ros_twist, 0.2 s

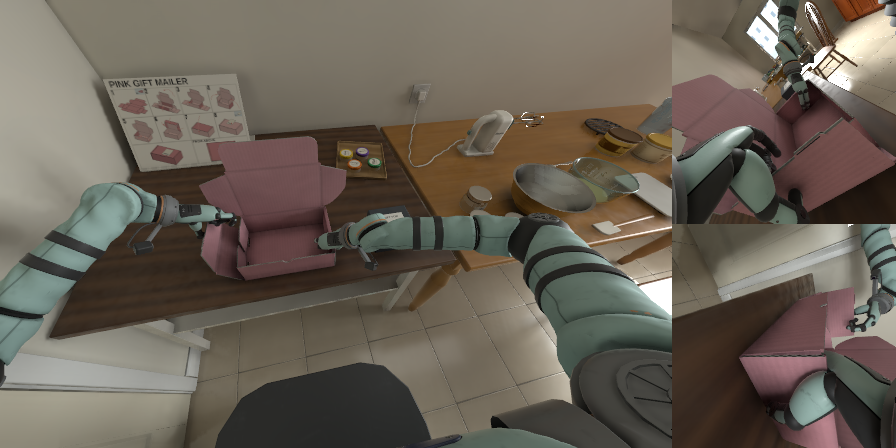R 506 -76 21, 52 -6 -85, 10 99 -1, 9, tips 12 26 103, 18 47 103, 4 47 104. L 533 194 109, 11 -16 -98, -24 95 -19, 29, tips 13 -10 91, 13 -68 91, 5 -36 62. Base. Head -11 43. Camera 151 -15 581, 60 -14 -79, -19 -98 3

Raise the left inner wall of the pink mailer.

right_twist: {linear: {x: 0.000, y: 0.000, z: 0.000}, angular: {x: 0.00, y: 0.00, z: 0.00}}
right_gripper: {position: 0.000}
right_thumb: {thumb_x: 0.000, thumb_y: 0.000, thumb_z: 0.000}
right_index: {index_x: 0.000, index_y: 0.000, index_z: 0.000}
right_middle: {middle_x: 0.000, middle_y: 0.000, middle_z: 0.000}
left_twist: {linear: {x: 0.003, y: -0.163, z: 0.065}, angular: {x: 0.06, y: 0.01, z: 0.00}}
left_gripper: {position: 0.028}
left_thumb: {thumb_x: 0.000, thumb_y: 0.000, thumb_z: 0.000}
left_index: {index_x: 0.000, index_y: 0.000, index_z: 0.000}
left_middle: {middle_x: 0.000, middle_y: 0.000, middle_z: 0.000}
cmd_vel: {linear: {x: 0.000, y: 0.000}, angular: {z: 0.00}}
head: {pan: 0.00, tilt: 0.00}
